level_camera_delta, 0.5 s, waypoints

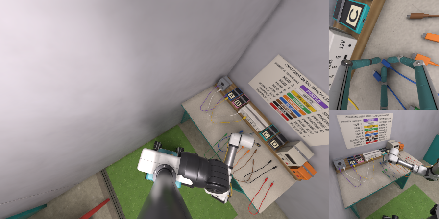R 680 1127 194, 49 83 26, -74 56 -38, 21, tips 0 -17 199, 15 8 199, -15 8 199. Base. Camera 1143, 0 93 36, 100 0 0

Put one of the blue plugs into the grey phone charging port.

R500506500500500500485t500506499i493497499m507497499 B500500500
